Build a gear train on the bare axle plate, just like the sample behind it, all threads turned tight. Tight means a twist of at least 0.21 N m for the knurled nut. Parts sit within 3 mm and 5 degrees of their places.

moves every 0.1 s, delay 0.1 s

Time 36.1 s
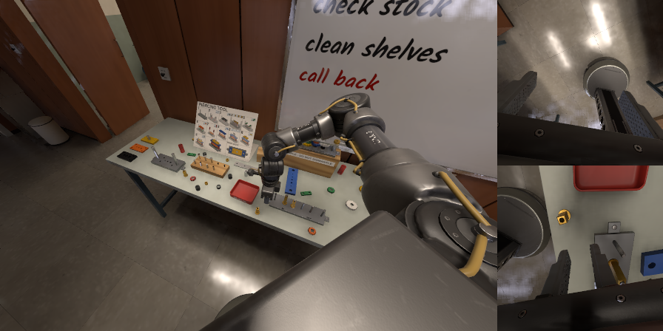C546 R517664348500600500520500598027e571562354 L356574265500600500588500548110e369493204 E472546

R480518494
R494516498
hold
R501502500
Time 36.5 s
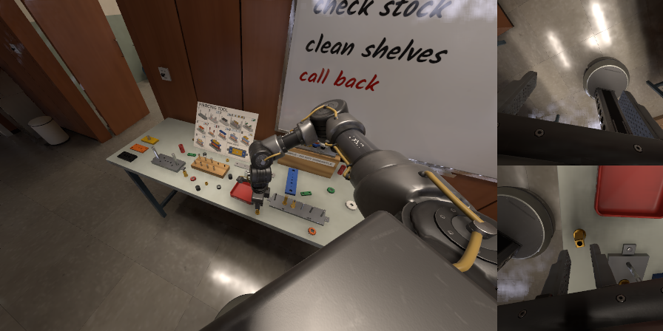C546 R510671345500600500516500599027e560567354 L356574265500600500588500548110e369493204 E472546

hold
hold
hold
hold
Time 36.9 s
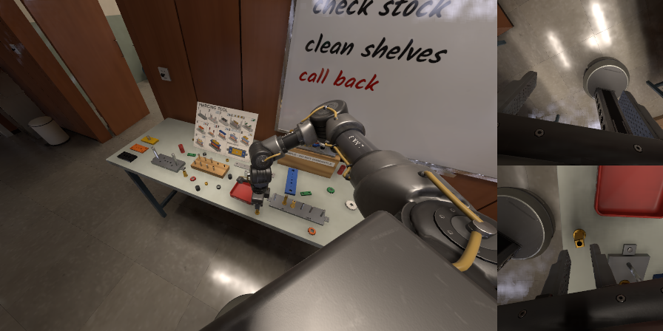C546 R509671345500600500516500599027e560568355 L356574265500600500588500548110e369493204 E472546

R501511500
R501522500500501500500
R500527499
R499524500
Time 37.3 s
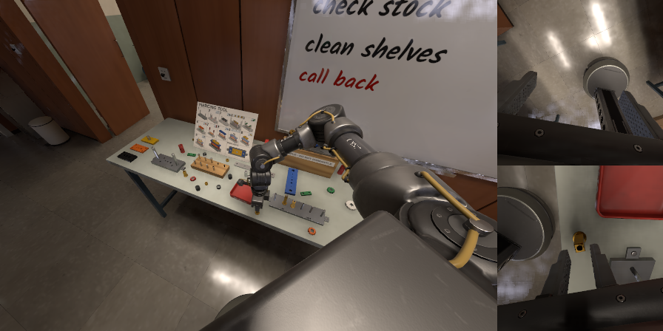C546 R509678345500600500517500599027e558573354 L356574265500600500588500548110e369493204 E472546

R499519500
R500514500
R500507500
hold
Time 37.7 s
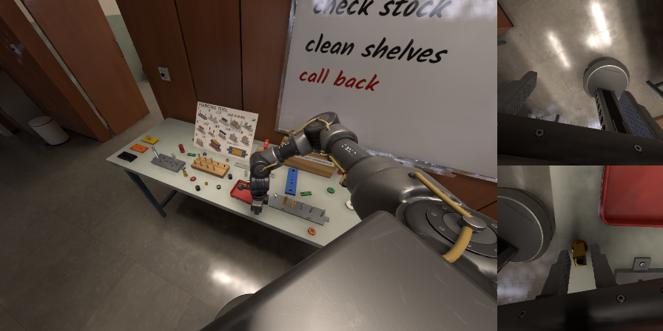C546 R509683345500600500517500599027e557576353 L356574265500600500588500548110e369493204 E472546

hold
hold
R500500500500500500479
hold
hold
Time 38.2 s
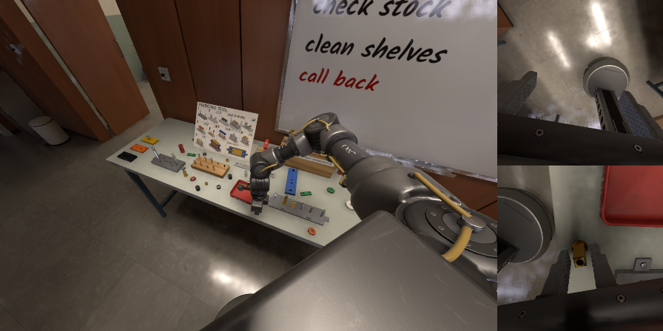C546 R509684345500600500517500599024e557577353 L356574265500600500588500548110e369493204 E472546

hold
R500498500
R500488500
R500476500
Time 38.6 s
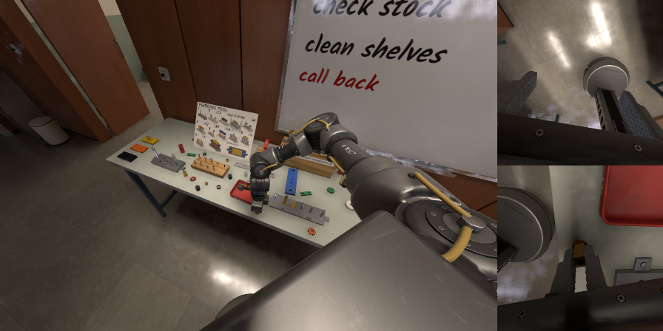C546 R509683345500600500517500599013e557577353 L356574265500600500588500548110e369493204 E472546

R501461500
R504452499e509466505
R516452500499502500500e522464503
R531460501499504500500
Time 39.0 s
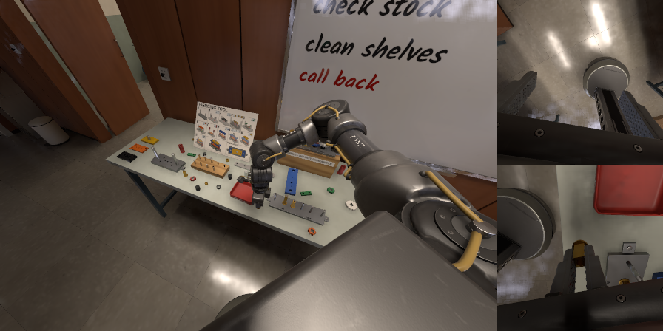C546 R510667345500600501517499599013e560567354 L356574265500600500588500548110e369492204 E472546

R546476501499505500500
R555490502500506500500
R559499502500506500500
R558500502500506500500
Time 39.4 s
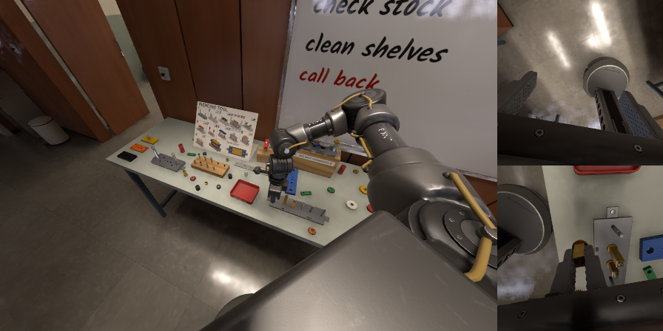C546 R528658346500600500524500597013e578559353 L356573265500600500588500548110e369492204 E472546

R557500501500506499500
R556500501500507499500e553496474
R555501501500506500500e550495471
R551501501500506500500
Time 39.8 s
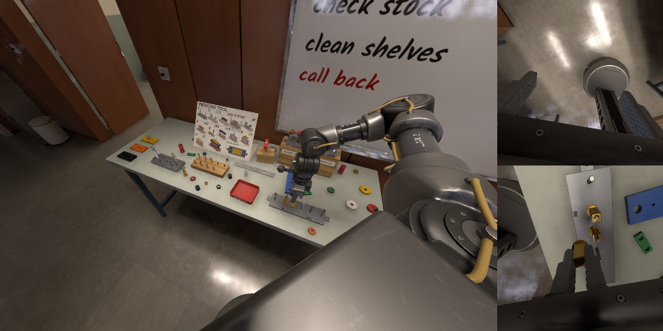C546 R551658347500600500533500594013e601558344 L356573265500600500588500548110e370492204 E472546

R541501502
R529500501500503499500
R514500501
hold
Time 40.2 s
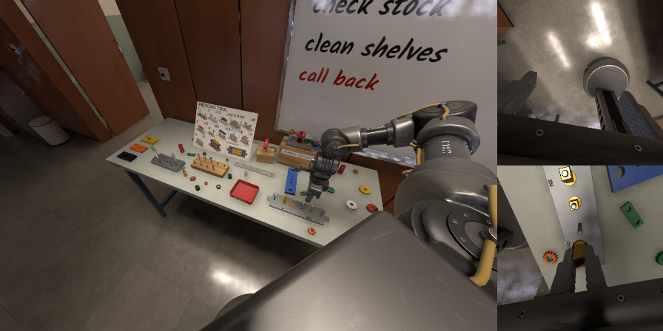C546 R566659348500600500538500593013e615557334 L356573265500600500588500548110e369492204 E472546

hold
hold
hold
R494506502
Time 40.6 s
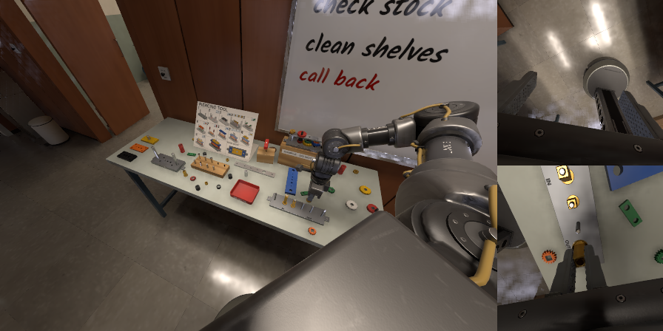C546 R567659348501600500538500593013e616557333 L356574265500600500588500548110e370492204 E472546

R489512504500499501500
R489516504
R495515503500499500500
R499512501
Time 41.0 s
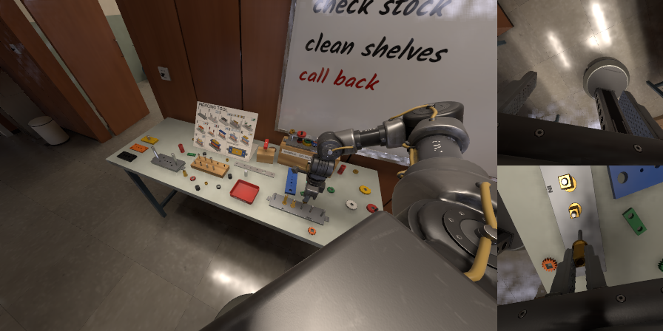C546 R563664349500600500537500593013e613559336 L356573265500600500588500548110e369492203 E472546

R500508500
R501506499
R500505499
hold
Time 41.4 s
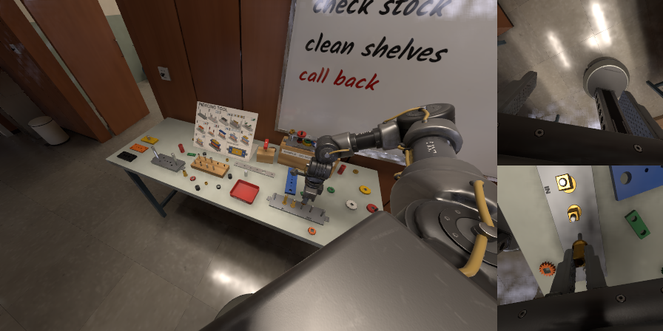C546 R563667349500600500537500593013e611561337 L356573265500600500588500548110e369492204 E472546

hold
R500500500
hold
hold
